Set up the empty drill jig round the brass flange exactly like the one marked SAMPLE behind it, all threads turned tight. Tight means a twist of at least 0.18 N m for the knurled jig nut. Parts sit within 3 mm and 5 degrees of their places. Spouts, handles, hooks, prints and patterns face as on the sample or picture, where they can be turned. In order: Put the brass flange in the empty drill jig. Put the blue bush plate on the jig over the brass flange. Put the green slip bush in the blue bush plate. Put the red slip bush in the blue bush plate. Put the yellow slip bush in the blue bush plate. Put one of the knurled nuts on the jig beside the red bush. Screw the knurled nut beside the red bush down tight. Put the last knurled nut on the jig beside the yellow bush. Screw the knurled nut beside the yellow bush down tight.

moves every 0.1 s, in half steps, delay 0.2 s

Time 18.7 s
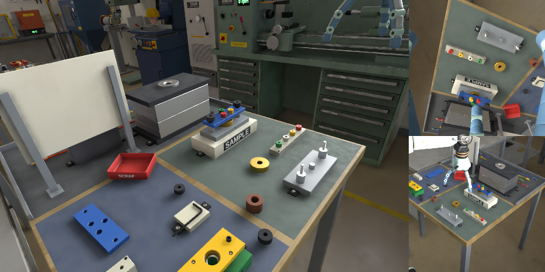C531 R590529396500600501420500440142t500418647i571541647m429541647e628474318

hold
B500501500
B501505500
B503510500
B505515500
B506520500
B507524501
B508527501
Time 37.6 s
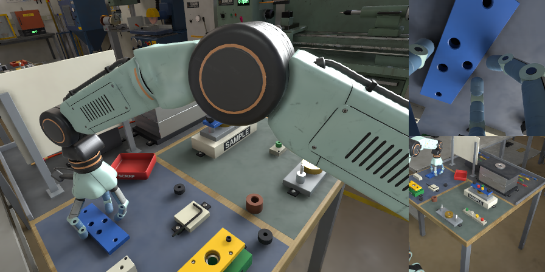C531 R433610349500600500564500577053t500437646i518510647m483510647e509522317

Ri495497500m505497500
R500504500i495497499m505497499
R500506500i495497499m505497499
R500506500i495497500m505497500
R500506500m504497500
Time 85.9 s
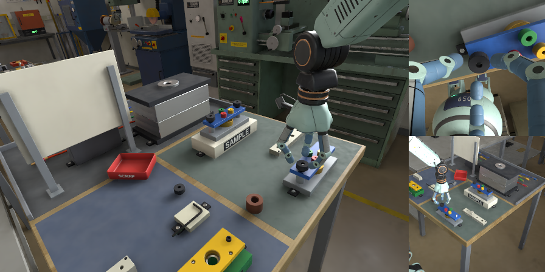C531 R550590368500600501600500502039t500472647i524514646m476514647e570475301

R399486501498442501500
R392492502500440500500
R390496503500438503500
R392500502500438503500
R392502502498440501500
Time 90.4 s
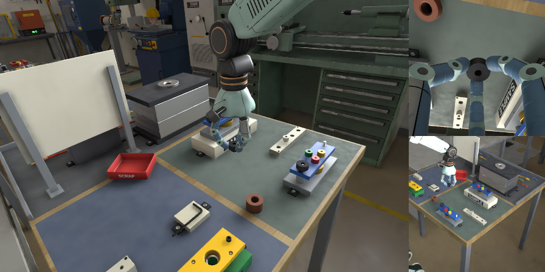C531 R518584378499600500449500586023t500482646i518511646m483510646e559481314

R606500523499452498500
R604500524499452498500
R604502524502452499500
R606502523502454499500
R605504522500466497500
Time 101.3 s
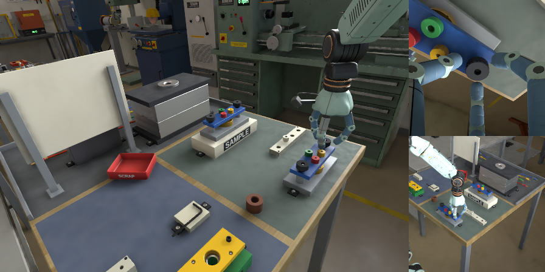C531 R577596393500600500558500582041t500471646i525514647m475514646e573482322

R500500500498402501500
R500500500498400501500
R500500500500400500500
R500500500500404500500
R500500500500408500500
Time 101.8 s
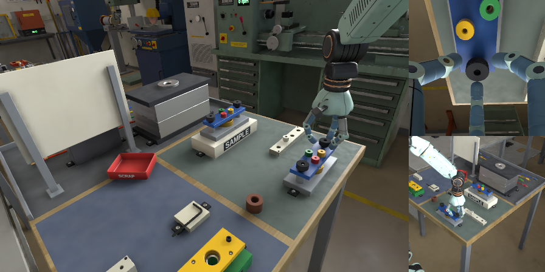C531 R577596393500600500468500595041t500471646i525514647m475514646e573483322

R500500500500444500500
R500500500500480500500
hold
hold
Rt500504500i495497500m503498500
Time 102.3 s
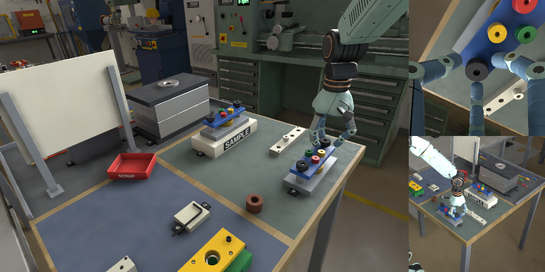C531 R577596393500600500419500558041t500471646i525514647m475514646e573483322

hold
Rt500504500m503498500
Rt500504500i495497499m504498500
Rt500504501i495497500
Rt500504500m504498500
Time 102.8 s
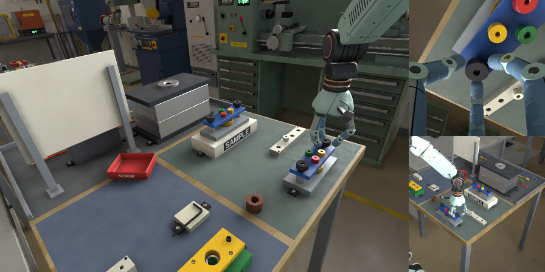C531 R577596393500600500419500559032t500476646i520512647m479512646e573483322

Rt500505500i499499500m504498500
Rt500506500i501500500
Rt500503499i494497498m504498499
Rt500510495i485491492m512493493
R500502500500508500500t500513493i480488489m517489490
R500500500500546500500i481489490
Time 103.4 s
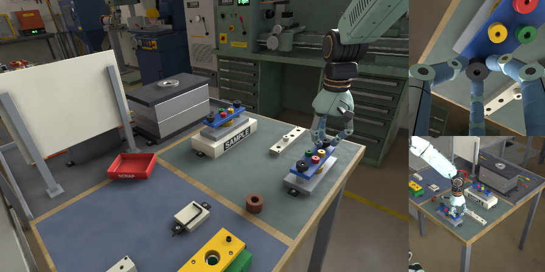C531 R577596393500600500419500559025t500480647i518510647m482511647e573482322

R500500500500588500500m516490492
R500500500500606500500t500513494i481490490m517490491
R502500499500610500500t500515492i479489488m519489489
R502500499500610500500t500517491i476488486m521487487
R500500500500612500500t500518490i475487484m522486486
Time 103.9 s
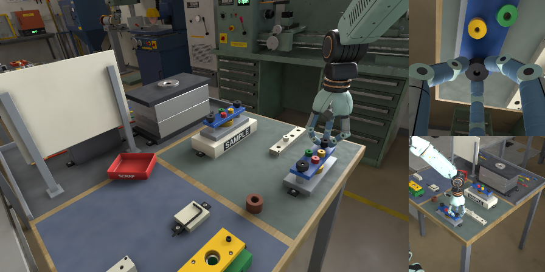C531 R577596393500600500462500592023t500481646i517509646m483511646e573483323

R500500500500610500500t500517491i474489484m520484486
R500500500499608498500i472492485m518481487
R500498500499596498500i471495485m515479487
R500498500502582499500i469498485m513478488
R500500500500500500500i467501485m512477488
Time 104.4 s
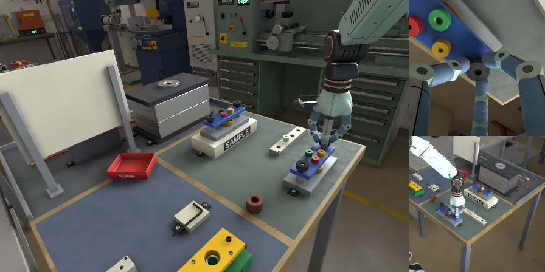C531 R577596392500600500559500581023t500482646i520503646m488515645e573483323

Rt501517491i466503484m511475488
hold
Rt501517491i466502484m513476487
hold
Rt501516492i467501484m514477487
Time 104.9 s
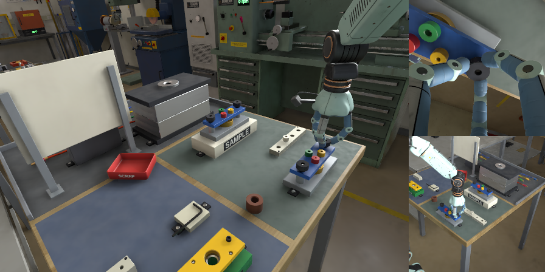C531 R577596392500600500572500570022t500482645i520504646m487514645e573483323

R502500499500494500500t500508497i483500494m508491495
R502500499500482500500t500499500i500499500m501500500
R500500500500482500500t500498500i502501500m498501500
Rt500496500i503502500m496501500
R500502500500498500500t500494500i504505500m493500500
Rt500494500i503507500m492499501
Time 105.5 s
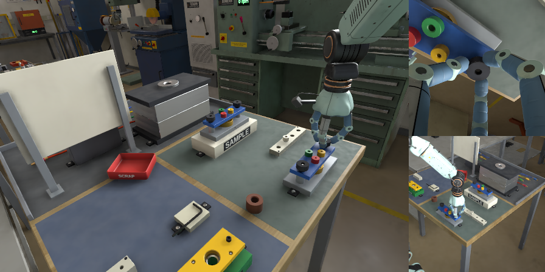C531 R577596392500600500564500577027t500479646i522505647m485516646e573483323

R500500500t500496500i501507500m494498501
Ri499505500
Rt500498500i500503500m497500500
R500490500t500486500i511508500m488506500
R500474500t500475500i521513500m478512500
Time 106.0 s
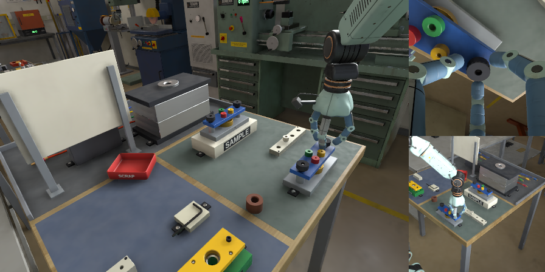C531 R577596392500600500563500577037t500473646i524512647m478514646e573483323

R500454497t500466500i530518500m470517500
R500434497t500462500i534520500m466520500
R500420484t500466500i528516500m473516500
R502414465t500480500i519511499m480511499
R503424451
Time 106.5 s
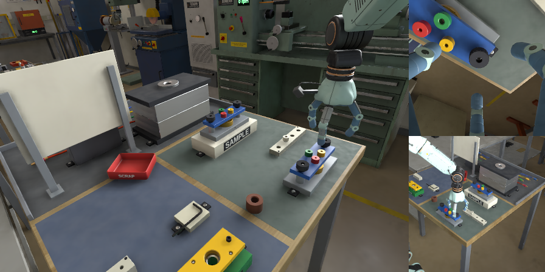C531 R577586392500600500563500577104t500439647i552530648m449530648e573480317

R503440445t500498499
R503456453t500499500
R501472467
R501486483
R500496494t500501500
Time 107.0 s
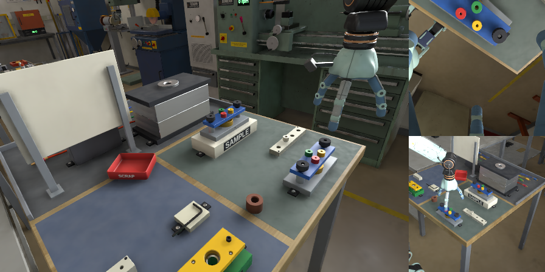C531 R577568380500600500563500577142t500418646i571541647m429541646e573474299

hold
R500500500
hold
hold
hold
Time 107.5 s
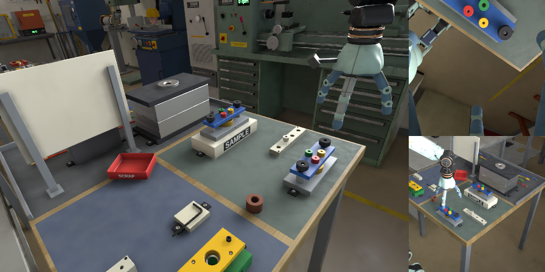C531 R578566377500600500563500577142t500418647i571541647m429541646e573473296

hold
hold
hold
hold
hold
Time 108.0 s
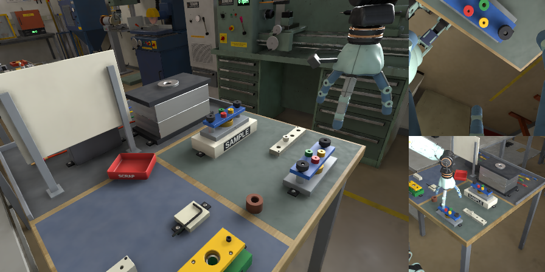C531 R578566377500600500563500577142t500418647i571541647m429541646e573473296

done
